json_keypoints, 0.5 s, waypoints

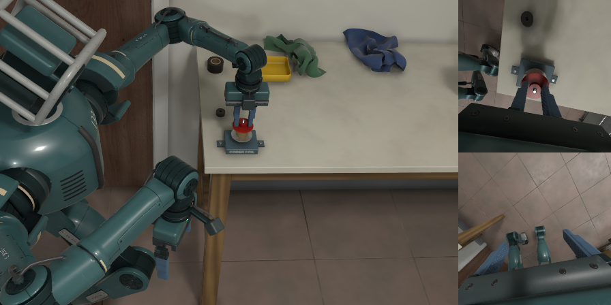R 391 -143 208, 0 0 -100, 0 -100 0, 110. L 382 398 89, 0 1 -100, 92 39 0, 27. Base. Camera 639 -820 1205, -16 69 -71, 95 30 8
{"right": {"points": [391.3, -143.1, 327.7, 391.3, -78.0, 207.7, 391.3, -208.0, 207.7]}, "left": {"points": [381.9, 397.3, 209.4, 403.0, 407.5, 89.4, 360.0, 389.1, 89.4]}, "base": [0.0, 0.0, 0.000]}

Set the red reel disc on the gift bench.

{"left": {"points": [382.5, 398.1, 225.0, 398.8, 406.2, 105.0, 365.4, 391.9, 105.0]}, "base": [-0.2, 0.0, 0.000]}
